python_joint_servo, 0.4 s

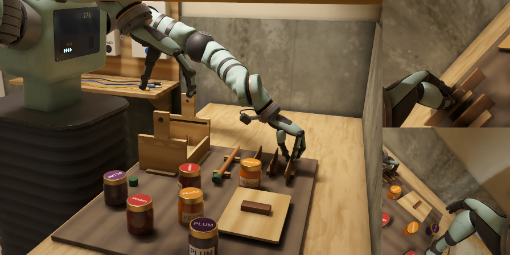R joints 98 84 -83 117 -128 75 -139, 508 -258 1094, 0 0 -100, 100 0 0, 81, tips 13 -10 103, 20 89 104, 5 90 105. L joints 73 22 -72 53 49 -61 85, 681 82 854, 12 1 -99, -99 -9 -13, 0, tips 13 -32 105, 20 -44 106, 5 -44 106. Torso joints 270. Base. Camera 858 -893 1272, -40 85 -33, 90 43 0
right.servo_j([1.718, 1.467, -1.454, 2.049, -2.226, 1.312, -2.424])
right.gripper.move(0.081)
right.move_thumb(0.013, -0.010, 0.103)
right.move_index(0.020, 0.089, 0.104)
right.move_middle(0.005, 0.090, 0.105)
left.servo_j([1.275, 0.387, -1.252, 0.917, 0.862, -1.071, 1.487])
left.gripper.move(0.000)
left.move_thumb(0.013, -0.032, 0.105)
left.move_index(0.020, -0.044, 0.106)
left.move_middle(0.005, -0.044, 0.106)
torso.move(0.270)
base.move(0.000, 0.000, 0.000)

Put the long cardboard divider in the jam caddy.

right.servo_j([1.719, 1.467, -1.454, 2.050, -2.227, 1.313, -2.424])
left.servo_j([1.285, 0.410, -1.241, 0.959, 0.884, -1.102, 1.483])
left.move_thumb(0.019, -0.071, 0.078)
left.move_index(0.013, -0.020, 0.094)
left.move_middle(0.003, -0.026, 0.093)
